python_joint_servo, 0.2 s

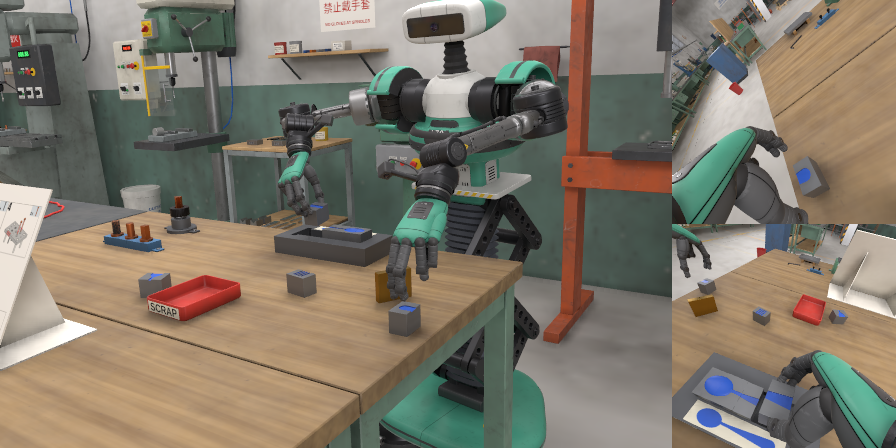R joints 80 56 -75 113 73 -58 57, 500 -93 110, -19 38 -91, 98 17 -13, 43, tips 14 17 124, 24 76 125, 6 76 125, -10 43 55, -22 42 51. L joints 98 37 -103 44 84 -48 25, 725 380 85, 0 1 -100, -98 -22 0, 79, tips 15 0 125, 24 -93 126, 7 -94 126, -10 -40 66, -22 -39 60. Torso joints 254. Base. Camera 1507 1009 444, -68 -69 -25, -70 71 -5
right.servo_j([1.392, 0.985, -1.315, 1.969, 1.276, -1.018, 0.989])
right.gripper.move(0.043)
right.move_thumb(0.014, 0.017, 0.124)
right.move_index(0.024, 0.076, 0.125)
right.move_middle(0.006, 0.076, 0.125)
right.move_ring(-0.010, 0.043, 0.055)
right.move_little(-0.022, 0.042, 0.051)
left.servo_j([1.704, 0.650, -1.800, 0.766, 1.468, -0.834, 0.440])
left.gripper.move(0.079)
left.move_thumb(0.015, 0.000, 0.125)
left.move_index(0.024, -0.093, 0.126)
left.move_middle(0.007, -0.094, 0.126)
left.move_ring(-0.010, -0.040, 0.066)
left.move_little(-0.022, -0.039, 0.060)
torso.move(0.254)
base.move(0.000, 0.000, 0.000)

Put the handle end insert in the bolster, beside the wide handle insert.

right.servo_j([1.374, 0.985, -1.323, 1.967, 1.257, -1.003, 0.990])
right.gripper.move(0.029)
right.move_thumb(0.019, 0.061, 0.108)
right.move_index(0.021, 0.052, 0.119)
right.move_middle(0.005, 0.054, 0.117)
right.move_ring(-0.010, 0.043, 0.056)
right.move_little(-0.021, 0.041, 0.052)
left.servo_j([1.705, 0.653, -1.801, 0.772, 1.466, -0.834, 0.444])
left.move_index(0.024, -0.094, 0.126)
left.move_little(-0.021, -0.039, 0.060)
